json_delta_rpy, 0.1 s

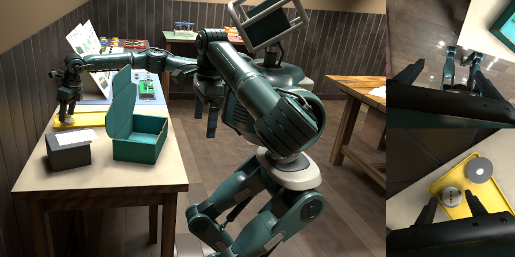R 683 -288 862, 23 -7 -97, -35 -94 -1, 62. L 283 180 1024, 0 0 -100, 0 -100 0, 110. Base. Camera 516 901 1360, -25 -87 -42, -97 24 7

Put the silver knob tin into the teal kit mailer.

{"right": {"position": {"x": 0.1, "y": 0.2, "z": -3.1}}}
